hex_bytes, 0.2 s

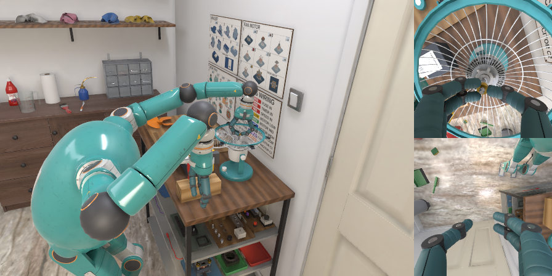R -1 490 631, 1 100 0, -29 1 96, 36, tips 0 -27 145, 12 26 147, -12 26 146. L 177 606 1265, -12 99 2, 99 12 -7, 8, tips 0 14 129, 12 -11 131, -12 -10 130. Base. Camera 821, 1 44 90, 100 -3 0

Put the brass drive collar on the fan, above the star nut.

800800800800800800B7880080080080080080080080080080080582F800800800FFF800800800800800800800800800800800800
